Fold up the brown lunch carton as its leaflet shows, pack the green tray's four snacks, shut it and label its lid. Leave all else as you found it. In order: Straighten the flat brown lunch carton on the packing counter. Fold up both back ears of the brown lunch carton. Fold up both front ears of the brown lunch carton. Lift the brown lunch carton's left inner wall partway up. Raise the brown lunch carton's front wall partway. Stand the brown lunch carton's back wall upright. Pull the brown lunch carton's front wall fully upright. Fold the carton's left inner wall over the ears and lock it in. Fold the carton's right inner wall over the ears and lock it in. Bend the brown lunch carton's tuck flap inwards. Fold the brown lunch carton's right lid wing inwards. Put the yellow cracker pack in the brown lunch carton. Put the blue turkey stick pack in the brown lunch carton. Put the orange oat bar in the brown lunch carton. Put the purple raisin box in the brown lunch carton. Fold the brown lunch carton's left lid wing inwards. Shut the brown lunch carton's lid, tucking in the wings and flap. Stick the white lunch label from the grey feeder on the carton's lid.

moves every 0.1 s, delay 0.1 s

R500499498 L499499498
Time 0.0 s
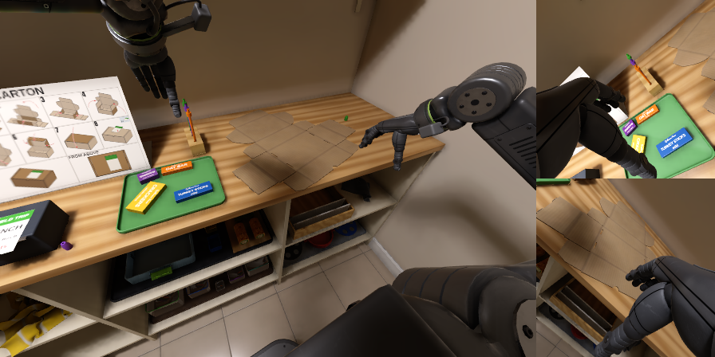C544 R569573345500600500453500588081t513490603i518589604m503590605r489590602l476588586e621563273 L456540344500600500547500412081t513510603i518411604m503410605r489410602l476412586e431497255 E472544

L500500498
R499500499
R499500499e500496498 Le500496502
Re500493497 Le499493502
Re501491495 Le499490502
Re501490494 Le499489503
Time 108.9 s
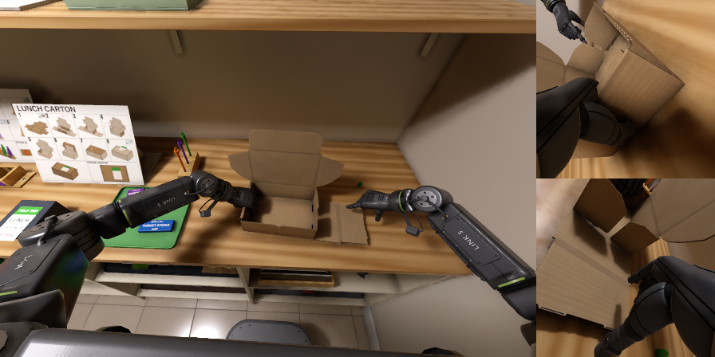C550 R580645334501598517411493545060t513490603i513588604m505537562r491534556l482533553e617596247 L483652343506596526401504510003t512461603i518446604m504444603r489444602l477443592e405592287 E503550

Rt500515491i500488492
Rt500512487i500490489
Rt500508491i500493491
Rt500508499i501492499m500500499r500500499l500500499
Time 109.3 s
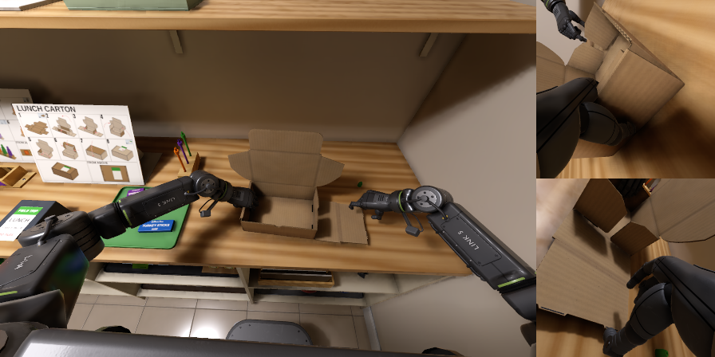C550 R580645334501598517411493545035t513507595i513573597m505537562r491534556l482533550e617596247 L483652343506596526401504510003t512461603i518446604m504444603r489444602l477443592e405592287 E503550

Rt500500499i500500498m501500500
Rt500503498i500499499m501500500
Rt500513496i501487496m500500499r500500499l501500499
Rt500498498i500501498m499500500r500500501l501500500
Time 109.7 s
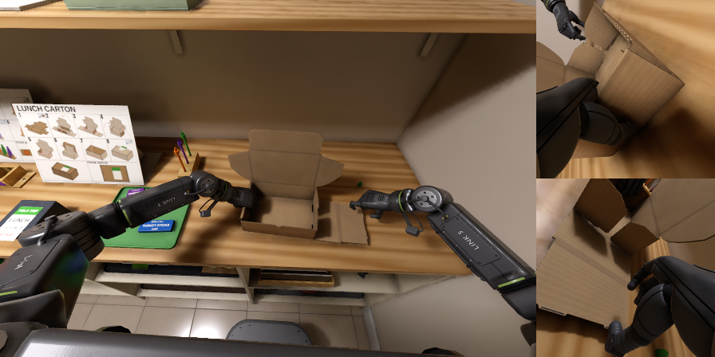C550 R580645334501598517411493545029t513511592i513569594m506537562r491534555l482533550e617596247 L483652343506596526401504510003t512461603i518446604m504444603r489444602l477443592e405592287 E503550

Rt500502499i500498498r500500501
Rt500493499i499507498m500500501l500500501
hold
hold
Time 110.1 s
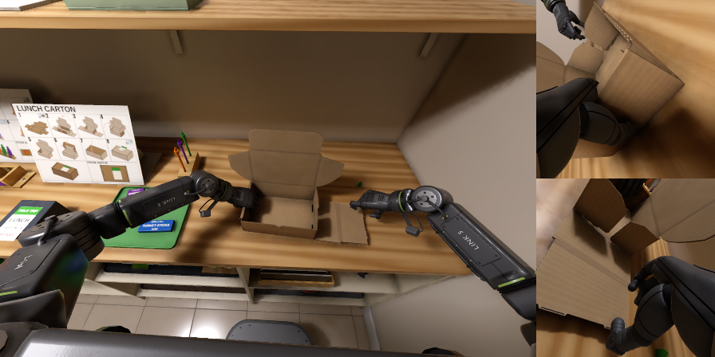C550 R580645334501598517411493545026t513513591i513567592m505537562r491534556l482533550e617596247 L483652343506596526401504510003t512461603i518446604m504444603r489444602l477443592e405592287 E503550

Ri500501500
Rt500499500
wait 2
L500508499500500502500
L501508499501500505500
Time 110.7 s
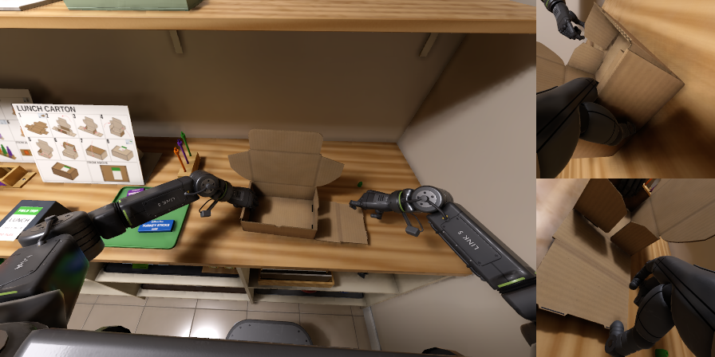C550 R580645334501598517411493545030t513510591i513569591m505537562r491534556l482533550e617596247 L483652343506596526401503510003t512461603i518446604m504444603r489444602l477443592e405592287 E503550

L501508499501500506500
L501508499500500506500
L500508499500499504500
L500508499
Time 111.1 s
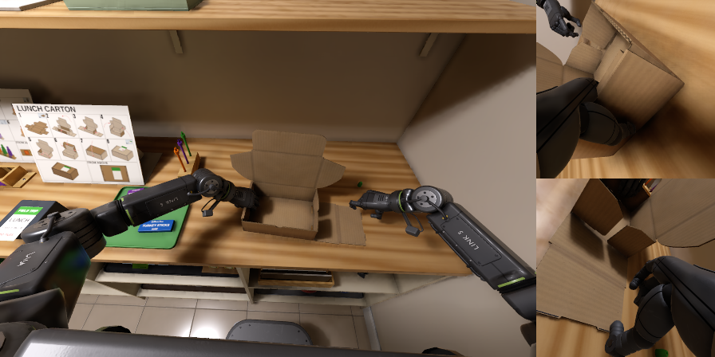C550 R580645334501598517411493545030t513510591i513569591m505537562r491534556l482533550e617596247 L483652343500596527401497510003t512461603i518446604m504444603r489444602l477443592e406591289 E503550

hold
hold
L500508499500500503500
L501508499500500505500
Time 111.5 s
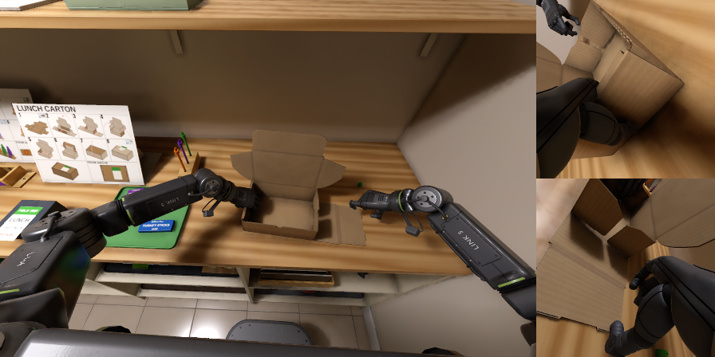C550 R580645334501598517411493545030t513510591i513569591m505537562r491534556l482533550e617596247 L483652343499596527401496510003t512461603i518446604m504444603r489444602l477444592e406591289 E503550

L501508499500500506500e506498507
L502508499500500506500
L501508499500500505500
hold
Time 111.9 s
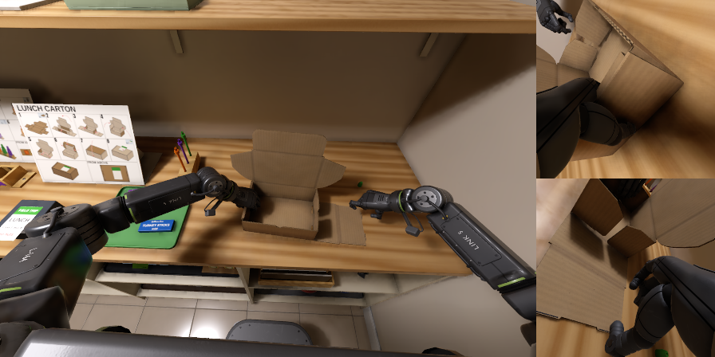C550 R580644334501598517411493545030t513510591i513569591m505537562r491534556l482533550e617596247 L483652343494596528401490510003t512461603i518446603m504445603r489445601l477444591e408590291 E503550

hold
hold
L501508499499500503500
L502508499500500505500
L502508499500500506500
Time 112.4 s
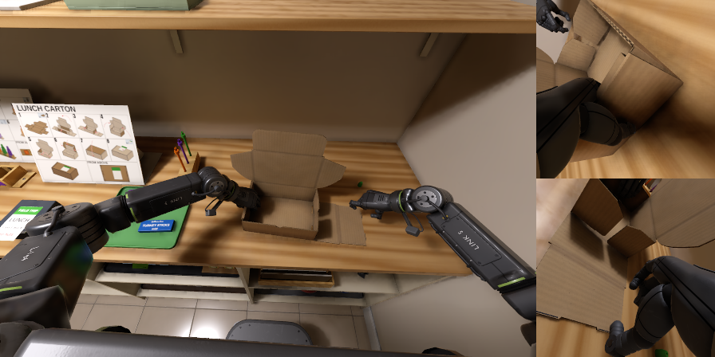C550 R580644334501598517411493545030t513510591i513569591m505537562r491534556l482533550e617596247 L483652343492596528401489510003t512461603i518446603m504445603r489445601l477445591e408590291 E503550

L502508498500499506500
hold
hold
hold
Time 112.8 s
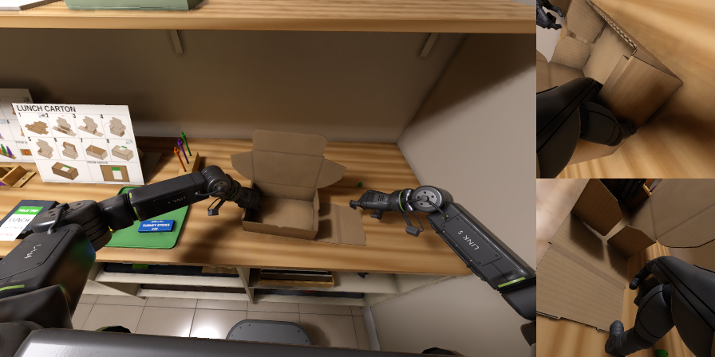C550 R580645334501598517411493545030t513510591i513569591m505537562r491534556l482533550e617596247 L484652343487595529402484509003t512462603i518447603m504446603r489446601l477445591e409589292 E503550

R500511497499501500500
R501521495499502500500
R501529493 L501508499
R502529493500502500500
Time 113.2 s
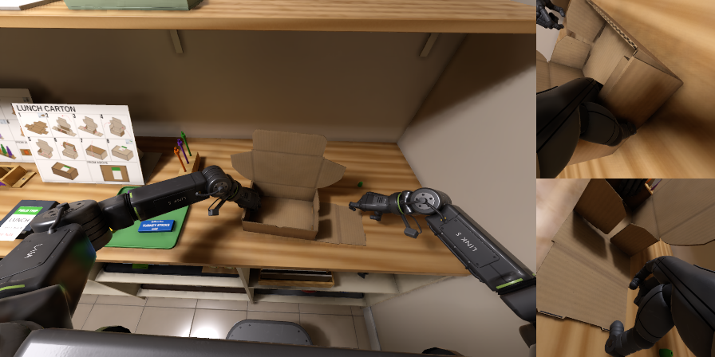C550 R580649333501599516412493546030t513510591i513569591m505537562r491534556l482533550e616597246 L484652343487595529402483509003t512462603i518447603m504446603r489446601l477445591e409589292 E503550

R501524495
R501518497
R500512499
R500509500
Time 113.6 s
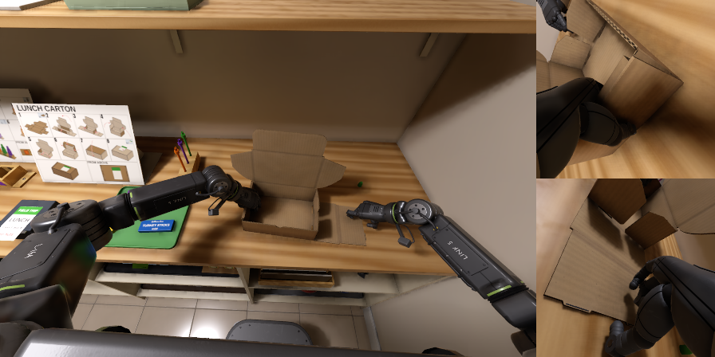C550 R581657331501599516412493547030t513510591i513569591m505537562r491534556l482533550e614600245 L484652343487595529402483509003t512462603i518447603m504446603r489446601l477445591e409589292 E503550

R497506501
R495503501
R492502501
R491501501
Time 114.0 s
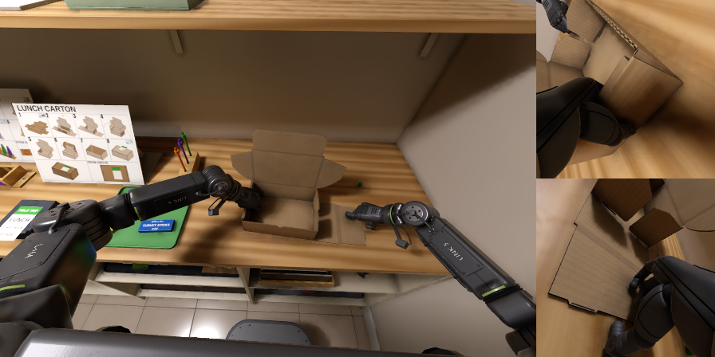C550 R580658332502599517412493547030t513510591i513568591m505537562r491534556l482533550e613601245 L484652343487595529402483509003t512462603i518447603m504446603r489446601l477445591e409589293 E503550

R493498501500500502500
R496495501500500504500
R498491500501500507500t501501500
R499487500501500508500
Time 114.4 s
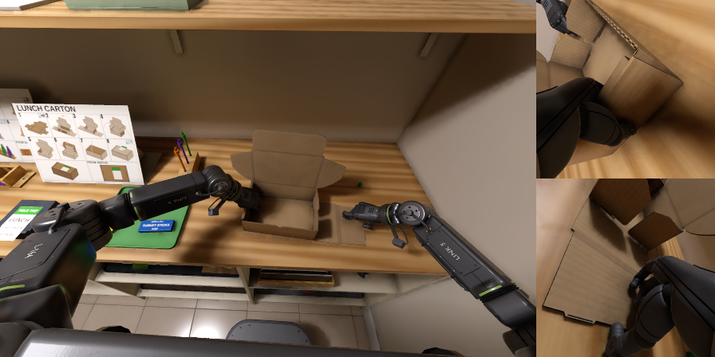C550 R578658332499599516412491547031t512508591i513568591m505537562r491534556l482533550e613601245 L483652343487595529402483509003t512462603i518447603m504446603r489446601l477445591e409589292 E503550

R499483500502500511500t501503499
R498480500502500515500
R496478501503500519500
R494476501503500520500t502503499
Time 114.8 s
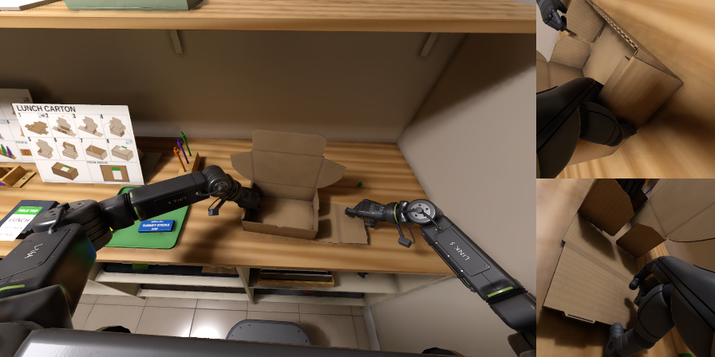C550 R577652332485597519415478547031t512508591i513568591m505537562r491534556l482533550e614601243 L483652343487595529402483509003t512463603i518447603m504446603r489446601l477445591e409589292 E503550

R490477502502500517500
R486477503501500512500t502504498
R481479503501500509500
R477480503502500508500t502503499
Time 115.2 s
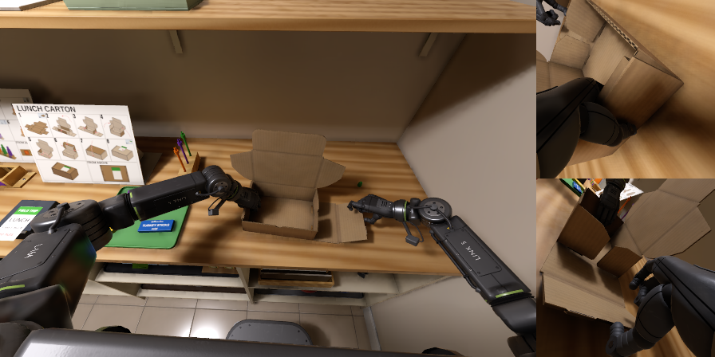C550 R574643333468592521420461546029t513511591i513568591m505537562r491534556l482533550e613602243 L483652343487595529402483509003t512463603i518447603m504446603r489446601l477445591e409589293 E503550

R473484503503497506500
R471490503504493502500e491509508
R471496502504490497500t501499500
R474501502503490493500
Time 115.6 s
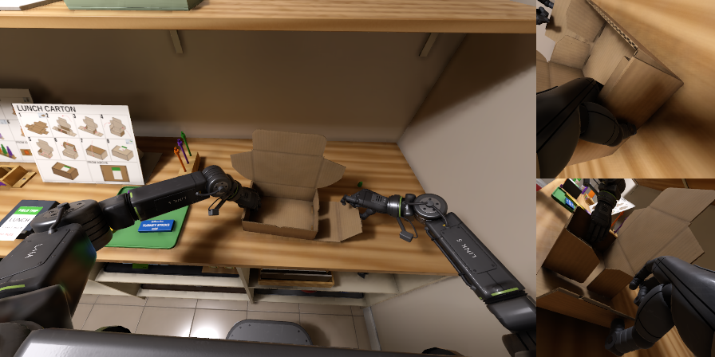C550 R565638333462590522420456541027t514513590i513568591m505537562r491534556l482533550e611604245 L484652343487595529402483509003t512463603i518447603m504446603r489446601l477445591e409589292 E503550

R482502501502493494500t500498500
hold
Rt500499500
hold
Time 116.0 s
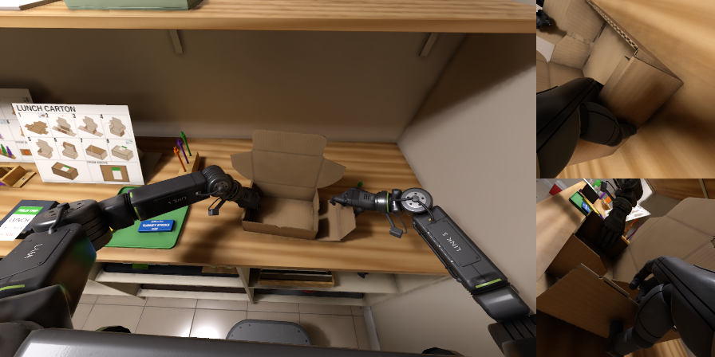C550 R559638334466592522414460533030t514510591i513568591m505537562r491534556l482533550e610604247 L484652343487595529402483510003t512463603i518447603m504446603r489446601l477445591e409589292 E503550

hold
R500503500499500495500t499500500i500497500
R500505499499498489500i500495500
R500507499498497485500
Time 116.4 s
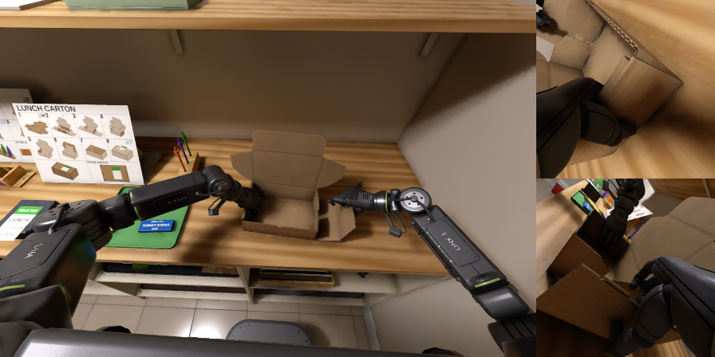C550 R559639334471593521412465533029t513509591i513566591m505537562r491534556l482533550e611603248 L484652343487595529402483509003t512463603i518447603m504446603r489446601l477445591e409589292 E503550

R500507499498497484500i501495500
R499507500498497484500i500495500
R499507500498497484500i500495500
R500507499498497484500i500495500
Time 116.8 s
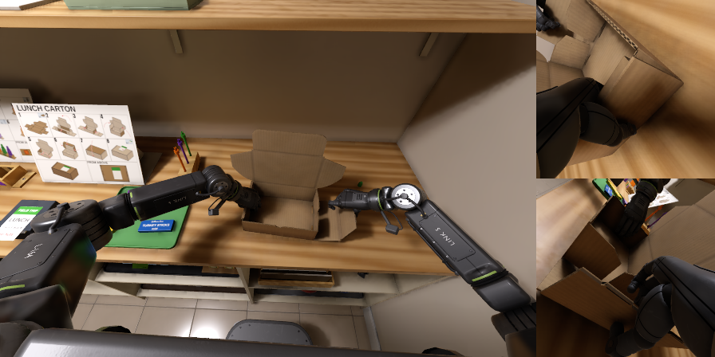C550 R560642333489598518406484529026t512510591i514560591m505537562r491534556l482533550e612600252 L484652343487595529402483510003t512462603i518447603m504446603r489446601l477445591e409589292 E503550

R500507499498497484500i500495500
R500507499498497484500i500495500
R499508499498497484500i500495500
R499508499498497484500i500495500
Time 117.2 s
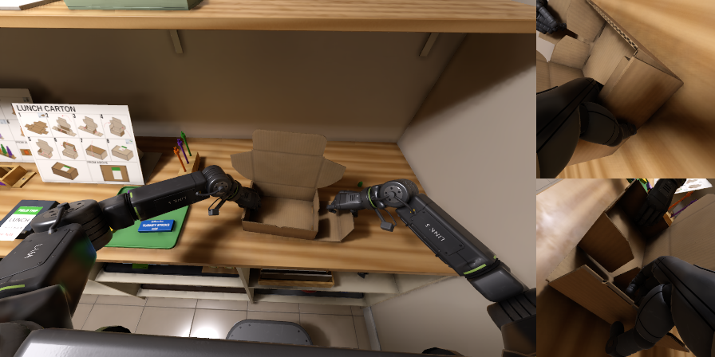C550 R560644333508599515403503526023t512510591i515554592m505537562r491534556l482533550e611599256 L484652343487595529402483510003t512462603i518447603m504446603r489446601l477445591e409589292 E503550

R499508499498497485500i500495500
R500505499499498489500i501495500
Ri501495500
R500501500i501495500
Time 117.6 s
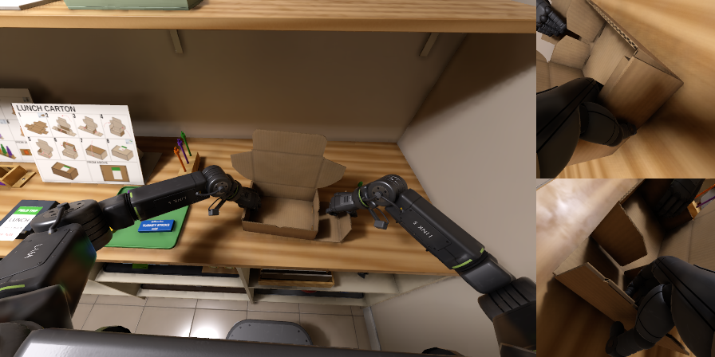C550 R561646332521597514404517523020t512510591i515549592m505537562r491534556l482533550e610599259 L484652343487595529402483510003t512462603i518447603m504446603r489446601l477445591e409589292 E503550

Ri500495500
Ri500495500
R499499500t501504500i501497498r500500499l500500499
R497491500500500498500t501505500m500500498r500500498l500500498e502494505
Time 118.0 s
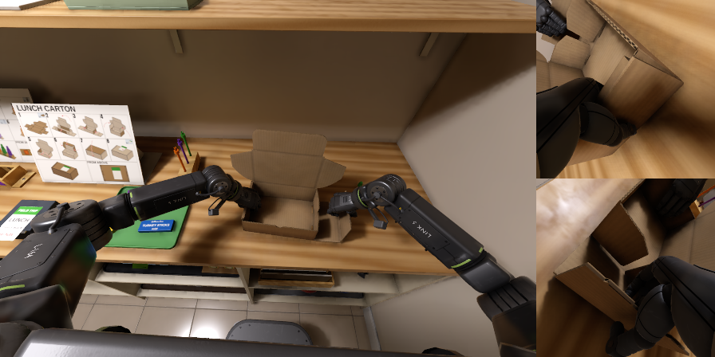C550 R561646332521597514404518523017t512510591i516543592m505537562r491534556l482533550e610599259 L484652343487595529402483510003t512462603i518447603m504446603r489446601l477445591e409589292 E503550

R494481501500500496500t501506499i501497498e504487512
R490474502499500495500t501505499m500500498r500500498e505483517
R486473502499500496500i500497499m500500498l501501499e503483520
R482474503499500496500t500505499i500496499r500501498e500484522
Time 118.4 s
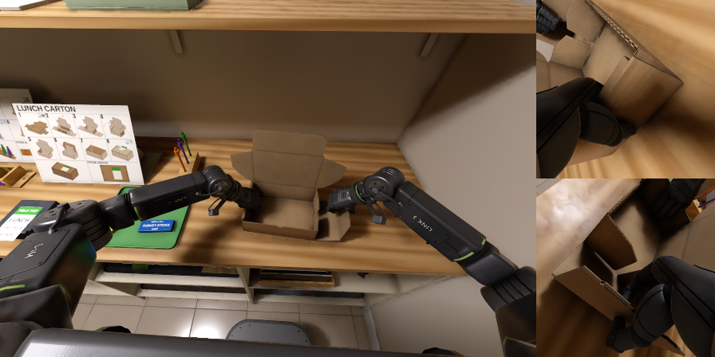C550 R558639333526596514405522523010t514516590i517540590m505537560r492534553l482533548e611594264 L484652343487595529402483510003t512462603i518447603m504446603r489446601l477445591e409589292 E503550

R480476503499500496500t500506499i500495498m500500498l500501499e497484523
R477478503499500496500t501507499i501495498l500500499e493486525
R475481504499500496500t501507498i501495497m500500499r500500499l500500499e491487526
R473485504499500496500t501507498i501496498m500500499r500500499l500500499e487488528
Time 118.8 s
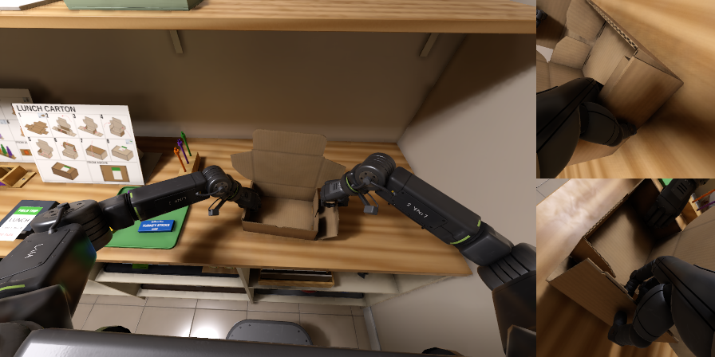C550 R550631334531594513407527523001t514522590i517535587m505537558r492535552l482534547e610589273 L484652343487595529402483510003t512462603i518447603m504446603r489446601l477445591e409589292 E503550

R471489504499500495500t501507497i501497498m500500499r500500498l500500499e485488528
R469493505500500496500t501508496i501496497m500500499e483489528
R470496505500500496500i501495496m500500499r500500498l500500499e482490526
R479500503t500508495e487494517
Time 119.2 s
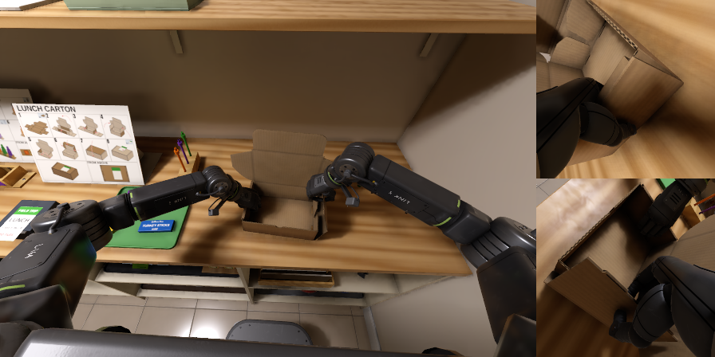C550 R540627335537592512408534522000t514524591i517535588m505537557r491536552l482534546e604585283 L484652343487595529402483509003t512462603i517447603m504446603r489446601l477445591e409589292 E503550

Rt501509494i502494495m500500499
Ri502493494m500500499r500500498l501501499
Rt501510494m500501498
hold
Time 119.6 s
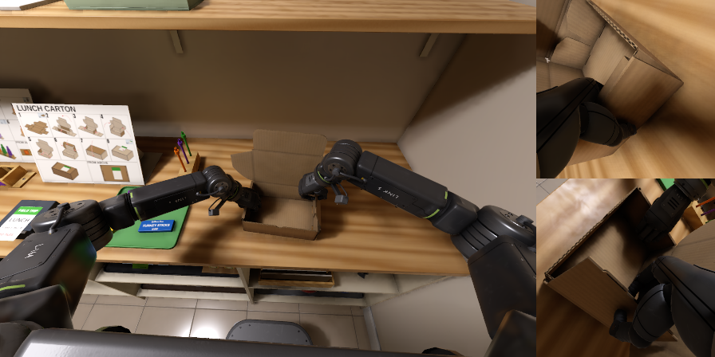C550 R537627336538592512409535522000t514524592i517536588m505537555r491537552l482535545e602584285 L484652343487595529402483510003t512462603i518447603m504446603r489446601l477445591e409589292 E503550

R503502500t501509496i502494495m500500499l500500499
R511502499501500505500t500503498i500498498m500499501r500499500l500499500e513496490
R521501498501500509500t500499500i500501500e523493481
R528500496502501512500t500498500l500500501
R531499496502501513500t500497500i500502501
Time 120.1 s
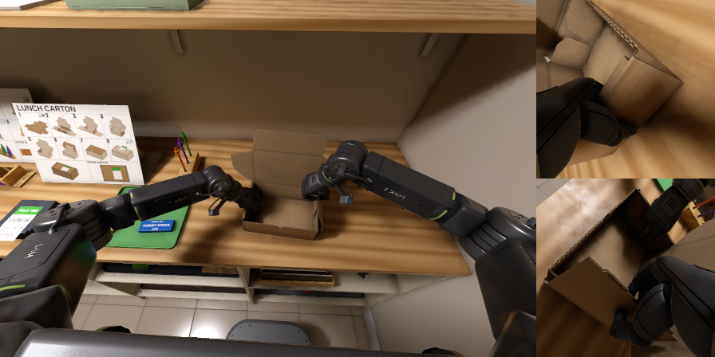C550 R541627335533594513407529522000t514523592i517536588m505537556r491537552l482534545e608582280 L484652343487595529402484510003t512462603i518447603m504446603r489446601l477445591e410589292 E503550

R531498496502500515500t500497499i500502501
R531496496502500516500t500495500i499507502m500500501r500500501
R531494495502500518500t499491499i497519502m500500504l500499502
R531491495503500519500t498488501i496524502m500500505l500499503
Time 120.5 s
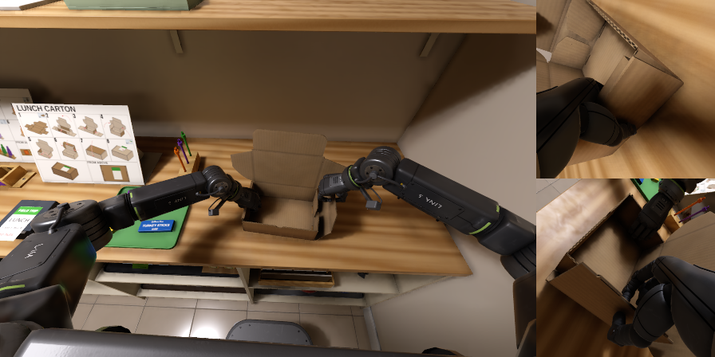C550 R551626334515598515403512522008t514518591i517541590m505536556r491537552l482534546e618579268 L484652343487595529402483510003t512462603i518447603m504446603r489446601l477445591e409589292 E503550

R528486496503500520500t498486506i496524501r500499501
R525482496503500522500t499490506m500500503l501499502
R522479496503500523500t500496503i499508500r500497503l500500501
R520480497503500522500t500501498r500498502l500500501
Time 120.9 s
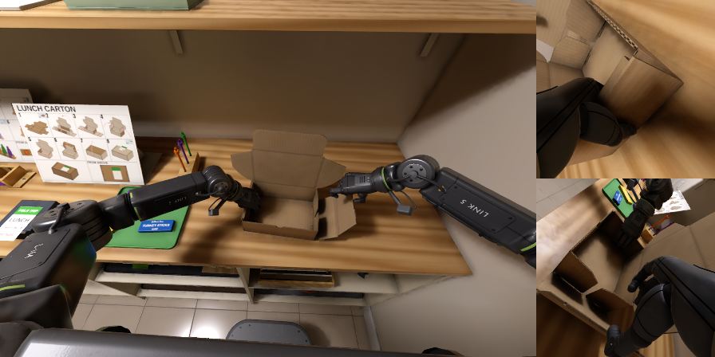C550 R559620332490598519404486522035t512504597i513567591m505536561r491536553l482533549e624575256 L484652343487595529402483510003t512462603i518447603m504446603r489446601l477445591e409589292 E503550

R514486498502501515500t500503496l500500501
Rt500504495
R502498500t500504496
hold
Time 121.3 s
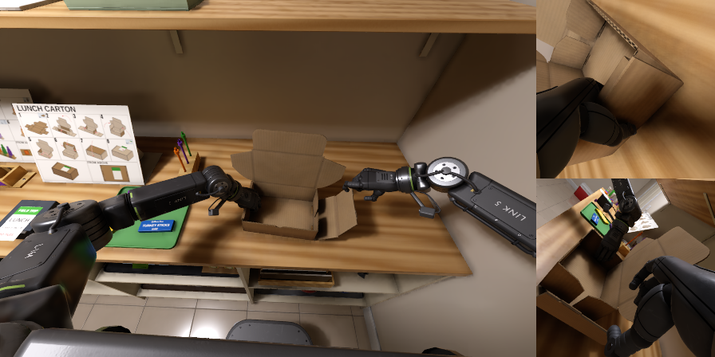C550 R563616332474594521407470523032t513507592i513568591m505536562r491534555l482533550e626574252 L484652343487595529402483509003t512462603i518447603m504446603r489446601l477445591e409589292 E503550

Rt500502499
hold
Rt501499503i500503504m500500504r500500501
Rt502494510i501509511m499501518r500498510l501499503
Rt501487512i502516512m498519535r499507532l501501522
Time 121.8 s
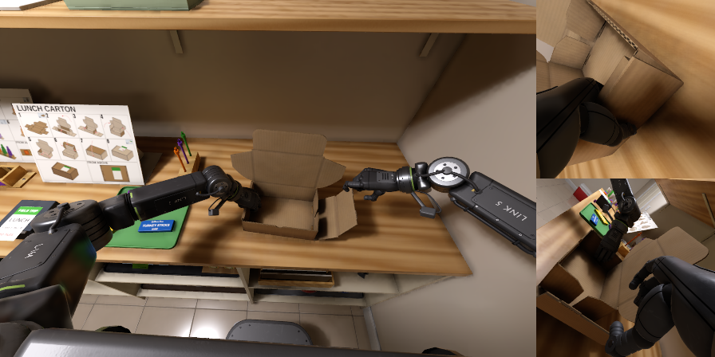C550 R564616332474594521407470523033t514508594i513572596m505536568r491533557l482532550e626574253 L484652343487595529402483510003t512462603i518447603m504446603r489446601l477445591e409589292 E503550

Rt499483510i503514509m498547538r496537546l498520539
Rt500487504i504511502m499546525r498557535l493549534
Rt499492500m500536508r499545516l493551517
Rm500517500r501524501l496537498
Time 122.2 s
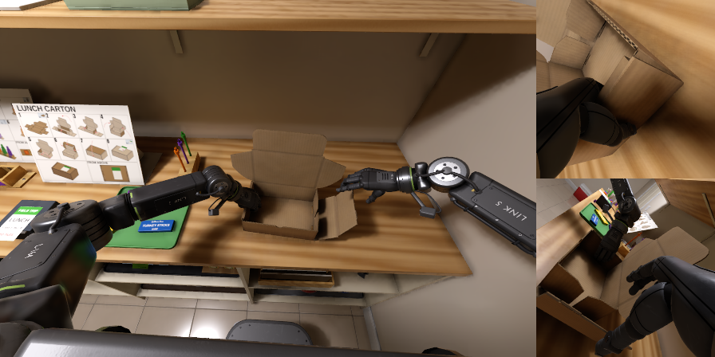C550 R563616332474594521407470523080t514492604i517587605m503582606r489580603l477572592e626574253 L484652343487595529402483510003t512462603i518447603m504446603r489446601l477445591e409589292 E503550

Rr501510499l500514495
Ri501503499r500506499l501506497
hold
hold
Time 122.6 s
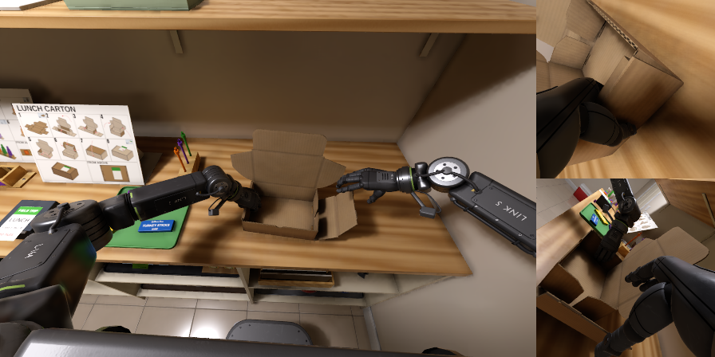C550 R563616332474594521407470523081t513490603i518587605m503589605r490590602l477586587e626574253 L484652343487595529402483510003t512462603i518447603m504446603r489446601l477445591e409589292 E503550

hold
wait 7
R518502497499503505500t500509501i500495501m500495500r500495500l500497502
R535504494499506510500t500515501i500489501m500489500r500489500l500492504
R547509491498509514500t500515501i500489500m500488500r500488500l500491504
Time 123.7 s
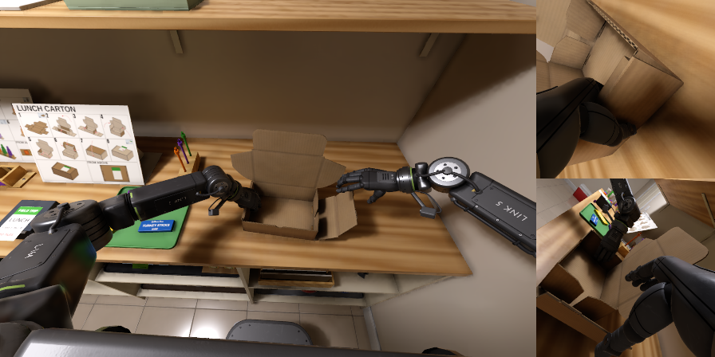C550 R566616331472594521409467524079t513494604i518584606m503587605r489587602l477586587e627573249 L484652343487595529402483510003t512462603i518447603m504446603r489446601l477445591e409589292 E503550

R546515491498510515500t500511500m500488500r500488500l500491504
R535526492497509514500i500493499m500495500r500495500l500492502
R521535493497509513500i500496500m500495500r500495500
R505538495498507510500t500505500i500498500m500499500r500496500
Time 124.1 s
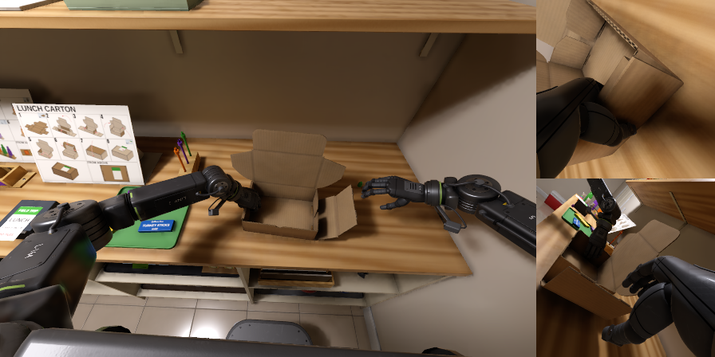C550 R580622328458588522419453535054t513508604i518573605m503575605r489575602l477574592e628573243 L484652343487595529402483509003t512463603i518447603m504446603r489446601l477445591e409589292 E503550

R494536497498506507500t500513499i500495500m500496500
R484529500499503504500t500501500i500499500m500499500
R477521502500501502500t500496500m500498500
R474512504501499502500m500499500
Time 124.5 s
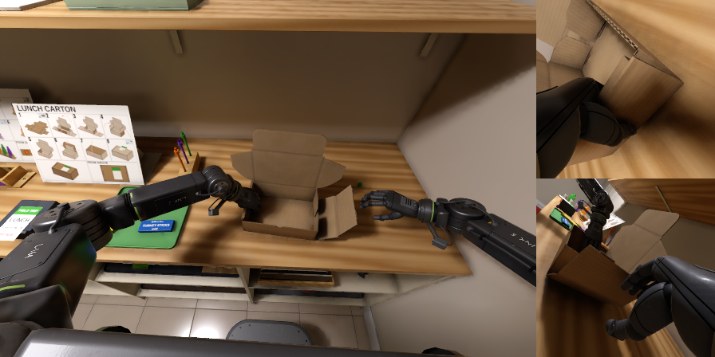C550 R578634327452584523426446541044t513514604i518570605m503572605r490571602l477573591e625581244 L484652343487595529402483509003t512462603i518447603m504446603r489446601l477445591e409589292 E503550

R474504504502498504500
R474498505503496504500
R474495505505495504500
R474494506505494503500
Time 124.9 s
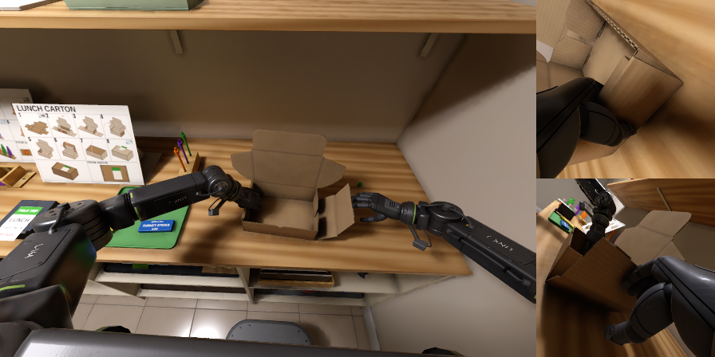C550 R569635329448582524427442537050t513508604i518571605m503571605r490571602l477573591e623586246 L484652343487595529402483510003t512462603i518447603m504446603r489446601l477445591e409589292 E503550

R475494506505494502500
R475495506506493502500
R474496506506493502500
R474498506506493501500
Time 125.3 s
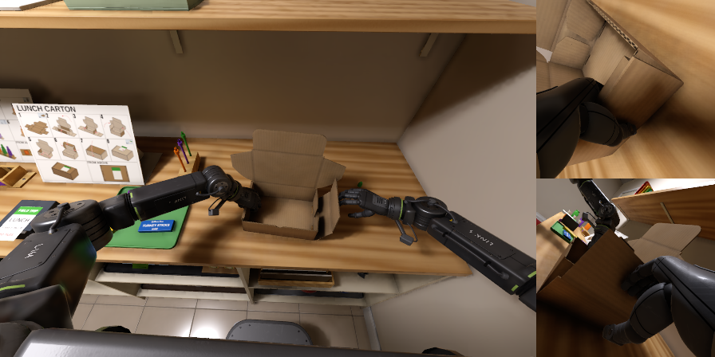C550 R559633331443578525426438527050t513508604i518570605m503571605r490571602l477573591e620590250 L484652343487595529402483509003t512462603i518447603m504446603r489446601l477445591e409589292 E503550

R474499506506493501500
R474502506506493501500
R474505505505494500500
R475508505504496500500
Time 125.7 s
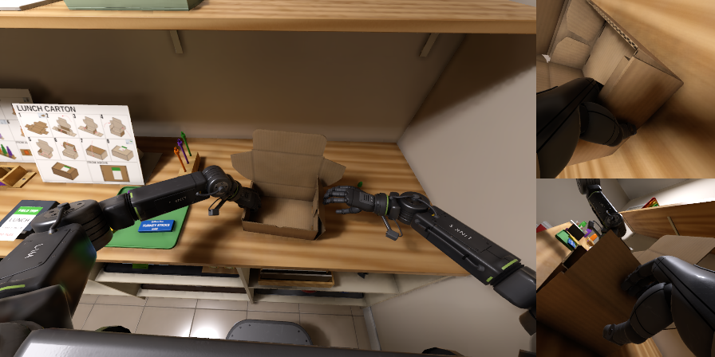C550 R550633333440576526425435516050t513508604i518571605m503571605r490571602l477573591e616594255 L484652343487595529402483510003t512462603i518447603m504446603r489446601l477445591e409589292 E503550

R477510504502497499500
R481513504501499495500
R484514503499499490500
R488514503498500484500
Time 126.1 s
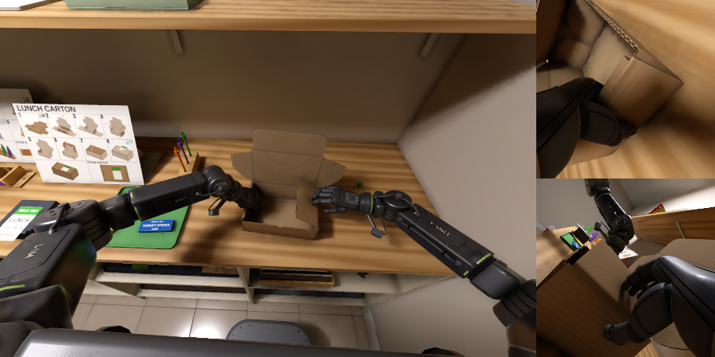C550 R542637335442577526423437512050t513508604i517570605m503571605r490571602l477573591e613596259 L484652343487595529402483509003t512463603i518447603m504446603r489446601l477445591e409589292 E503550

R491513502497500480500
R494512501497501478500
R494511501497500477500
R495511501497500477500
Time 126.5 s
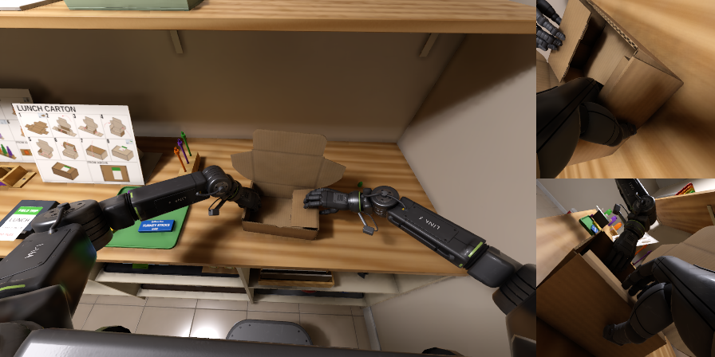C550 R539642335461589523411458514051t513508604i517572605m503571605r490571602l477573591e614590265 L484652343487595529402483510003t512462603i518447603m504446603r489446601l477445591e409589292 E503550

R496512501497500477500
R496512500497500477500i501498500
R497511501497500479500
R498507501498500485500
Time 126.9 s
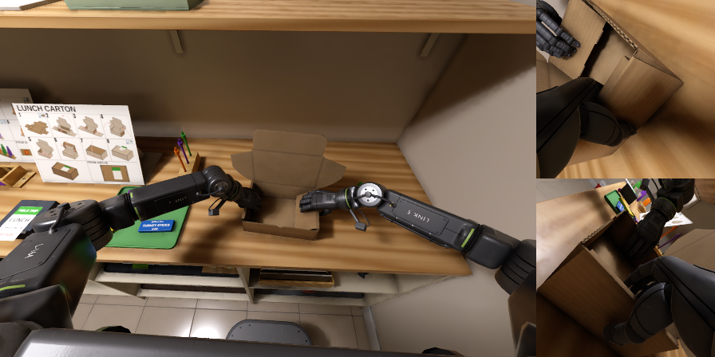C550 R538646335487597519402484515051t513508604i518572605m503571605r490571602l477573591e612584273 L484652343487595529402483510003t512462603i518447603m504446603r489446601l477445591e409589292 E503550

Ri500498500
hold
R501501500i499498500
hold
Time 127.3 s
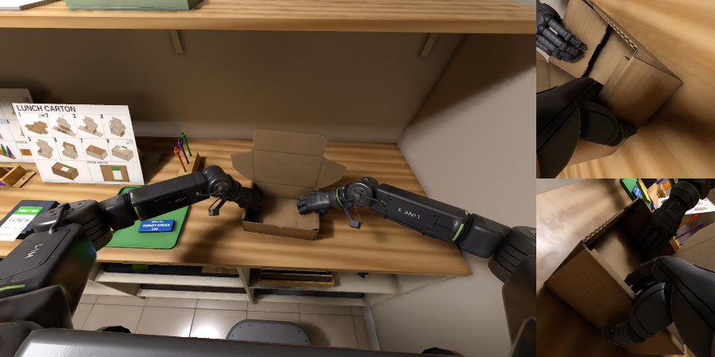C550 R538647335497598518401494515051t513508604i518571605m503571605r490571602l477573591e612583275 L484652343487595529402483510003t512462603i518447603m504446603r489446601l477445591e409589292 E503550

Rt500503500i500499500m500497500r500497500l500496500
R503503500503501501500t500505500m500495500r500495500l500494500
R506505499505501502500t500505500m500495500r500495500
R508507498507501502500t500504500i500497500m500499500r500496500
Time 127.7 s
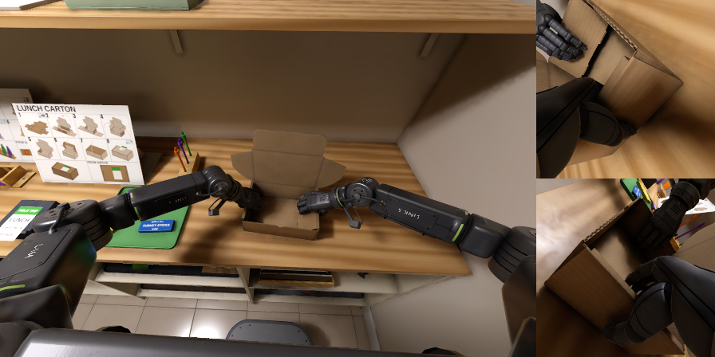C550 R539647335496598520401493515047t513511604i518571605m503569605r490568602l477568591e612584274 L484652343487595529402483510003t512462603i518447603m504446603r489446601l477445591e410589292 E503550

R508508498507501503500t500506499i500495500
R507508498505500503500t500506499i500494500m500497499r500497500l500498500
R506508499503500504500t500506499i500494500r500499500l500497500
R505508500501500503500t500505500i500494500m500496500r500499500l500497500
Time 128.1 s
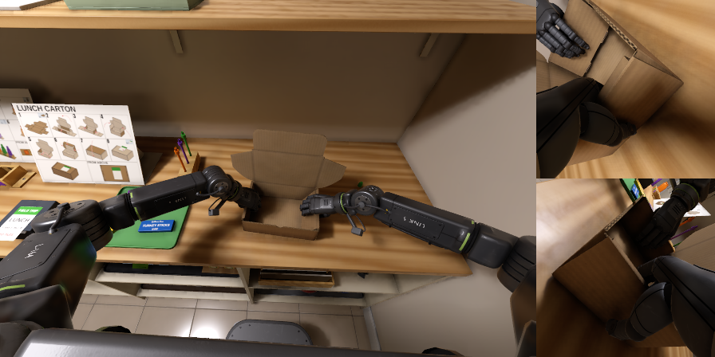C550 R541650335493596527402488515038t513517604i518568605m503568605r489565602l477566591e614585270 L484652343487595529402483510003t512462603i518447603m504446603r489446601l477445591e409589292 E503550

R503508500t500506500i500494500m500496500r500499500l500497500
R501508500500500501500t500495501i500498500m500498501r500500499l500502500
R501508500r500501500
R501508500r500501500
